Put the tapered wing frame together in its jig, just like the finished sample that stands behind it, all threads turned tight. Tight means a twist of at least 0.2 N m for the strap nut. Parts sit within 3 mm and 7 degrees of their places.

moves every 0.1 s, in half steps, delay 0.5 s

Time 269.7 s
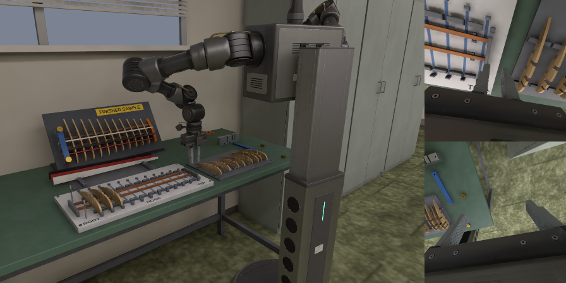C517 R603564713500600500578500562110e649460689 L482623573500600500576500564021e429528554

L591500576e601486613
L591500576e597494590
L591500576e595498574
L593500576e594494566
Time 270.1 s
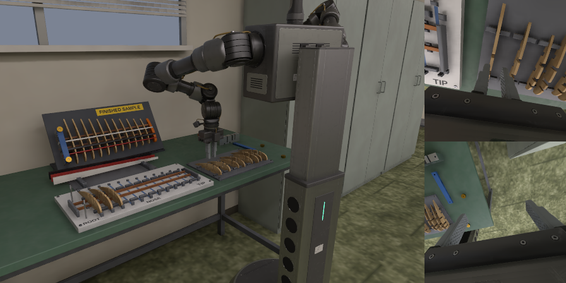C517 R603564713500600500578500562110e649460689 L500623589500600500576500564021e443533588

L593500576e600478564
L593500576e599474558
L589500575
L581500569
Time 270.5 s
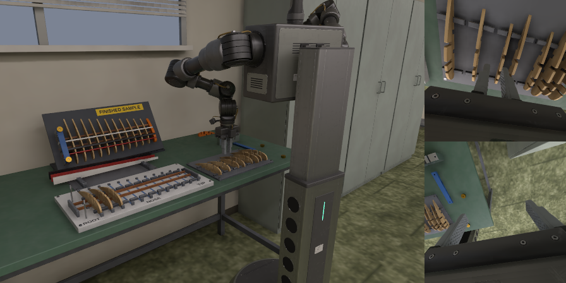C517 R603564713500600500578500562110e649460689 L519623604500600500576500565021e463531611

L571500557
L554500544
L535500530
L518500516
